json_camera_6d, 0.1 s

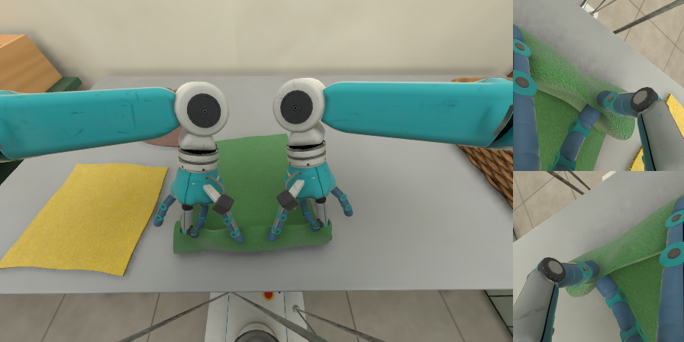R 104 98 342, 19 90 38, -23 -34 91, 0, tips 0 -9 121, 80 0 120, 0 5 118, -76 0 122. L -109 108 335, -14 92 37, -14 35 -92, 1, tips 0 8 121, 81 0 120, 0 -7 119, -75 0 122. Base. Head 0 54. Camera 394, 0 -58 -81
{"right": {"position": [0.104, 0.098, 0.342], "rotation": [-0.956, 0.257, -0.142, -0.227, -0.339, 0.913], "gripper": 0.000, "thumb": [0.000, -0.009, 0.121], "index": [0.080, 0.000, 0.120], "middle": [0.000, 0.005, 0.118], "ring": [-0.076, 0.000, 0.122]}, "left": {"position": [-0.109, 0.108, 0.335], "rotation": [0.980, 0.182, -0.078, -0.140, 0.354, -0.925], "gripper": 0.001, "thumb": [0.000, 0.008, 0.121], "index": [0.081, 0.000, 0.120], "middle": [0.000, -0.007, 0.119], "ring": [-0.075, 0.000, 0.122]}, "base": [0.000, 0.000, 0.000], "head": [-0.001, 0.950]}

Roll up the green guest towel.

{"right": {"position": [0.102, 0.092, 0.354], "rotation": [-0.960, 0.244, -0.136, -0.198, -0.249, 0.948], "gripper": 0.000, "thumb": [0.000, 0.011, 0.107], "index": [0.084, 0.000, 0.117], "middle": [0.000, -0.019, 0.099], "ring": [-0.075, 0.000, 0.122]}, "left": {"position": [-0.111, 0.101, 0.347], "rotation": [0.984, 0.164, -0.066, -0.109, 0.264, -0.958], "gripper": 0.000, "thumb": [0.000, -0.011, 0.107], "index": [0.085, 0.000, 0.117], "middle": [0.000, 0.018, 0.099], "ring": [-0.075, 0.000, 0.122]}, "base": [0.000, 0.000, 0.000], "head": [-0.001, 0.949]}
